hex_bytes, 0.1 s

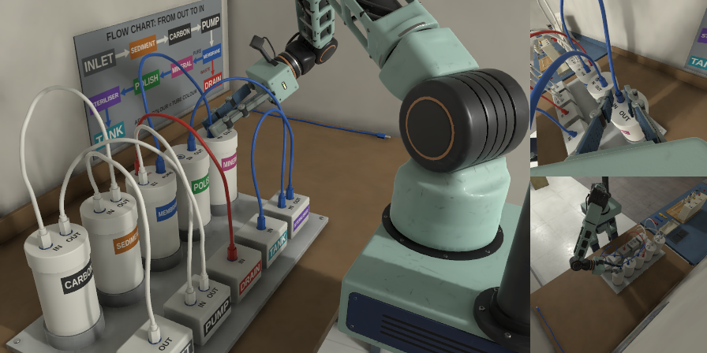R -97 421 1001, -75 48 -45, -51 0 86, 26. Base. Camera 626, 0 48 88, 100 -1 0

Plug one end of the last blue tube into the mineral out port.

8117FF74D800800800CF7800800800
